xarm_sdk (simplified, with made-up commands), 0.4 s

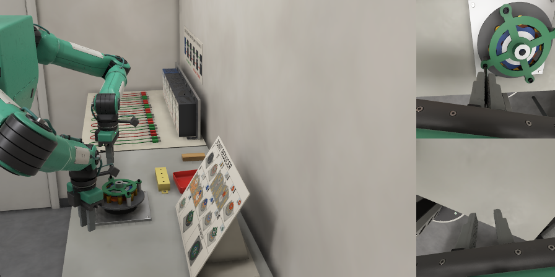R 348 -238 121, -1 0 -100, 70 -72 -1, 26. L 368 118 157, -1 0 -100, -10 -99 0, 5. Base. Camera 609 -1414 843, 6 93 -37, 100 -6 1
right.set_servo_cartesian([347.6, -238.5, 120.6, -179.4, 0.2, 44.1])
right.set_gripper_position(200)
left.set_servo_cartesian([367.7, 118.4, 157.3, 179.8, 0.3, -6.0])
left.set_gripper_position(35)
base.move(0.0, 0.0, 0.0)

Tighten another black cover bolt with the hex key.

right.set_servo_cartesian([347.5, -238.7, 120.6, -179.4, 0.2, 44.0])
left.set_servo_cartesian([366.3, 120.9, 157.0, 180.0, 0.2, 48.5])
left.set_gripper_position(3)
